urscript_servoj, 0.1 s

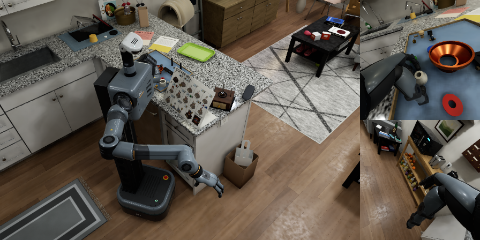R joints 52 93 -52 98 86 -51 20, 628 -447 314, 0 0 -100, 100 7 0, 96, tips 16 -13 122, 29 106 123, 6 107 124, -18 107 121. L joints -51 -1 43 104 -7 -69 126, -121 637 8, 10 34 -93, 96 -28 0, 29, tips 18 -15 108, 27 -78 109, 6 -44 75, -13 -40 67. Torso joints 840. Base. Camera 739 -1152 1494, -23 66 -71, 95 30 -2
servoj([0.9078, 1.6161, -0.9096, 1.7059, 1.5008, -0.8898, 0.3405]) # right
rq_move(0) # right
set_thumb([0.016, -0.013, 0.122]) # right
set_index([0.029, 0.106, 0.123]) # right
set_middle([0.006, 0.107, 0.124]) # right
set_ring([-0.018, 0.107, 0.121]) # right
servoj([-0.8962, -0.0195, 0.7435, 1.8188, -0.1278, -1.2010, 2.2008]) # left
rq_move(177) # left
set_thumb([0.018, -0.015, 0.108]) # left
set_index([0.027, -0.078, 0.109]) # left
set_middle([0.006, -0.044, 0.075]) # left
set_ring([-0.013, -0.040, 0.067]) # left
set_torso([0.840])
set_base([0.000, 0.000, 0.0000])

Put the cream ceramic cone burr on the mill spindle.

servoj([0.9080, 1.6164, -0.9094, 1.7069, 1.5004, -0.8902, 0.3414]) # right
set_thumb([0.017, -0.012, 0.122]) # right
set_index([0.029, 0.107, 0.123]) # right
servoj([-0.8952, -0.0187, 0.7431, 1.8164, -0.1286, -1.2006, 2.2014]) # left
rq_move(194) # left
set_thumb([0.018, -0.020, 0.108]) # left
set_index([0.027, -0.073, 0.110]) # left
set_base([0.000, 0.000, -0.0005])
